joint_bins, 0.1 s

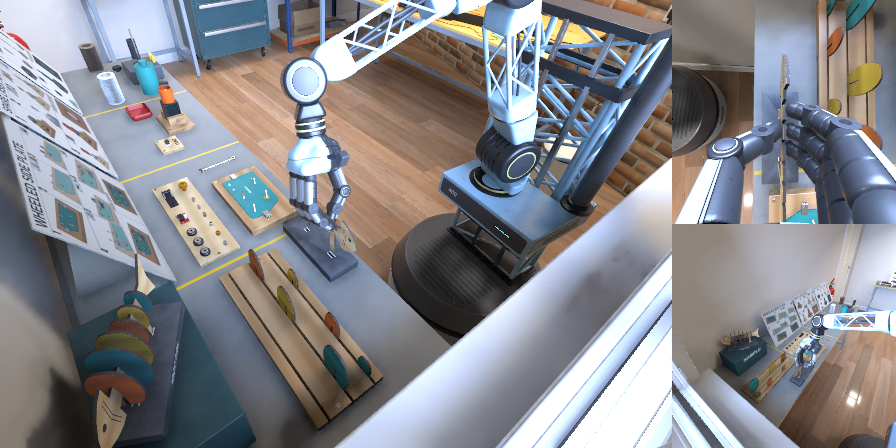R joints 13 17 5 97 25 68 -22, 694 22 882, 5 41 -91, 99 7 9, 0, tips 0 -13 175, 30 9 177, 0 9 177, -30 9 177. Torso joints 182. Camera 985 522 1439, -38 -60 -71, -86 52 2

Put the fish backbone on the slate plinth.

128 129 128 128 129 127 127 0 128 128 128 128 128 128 128 128 128 128 128 128 128
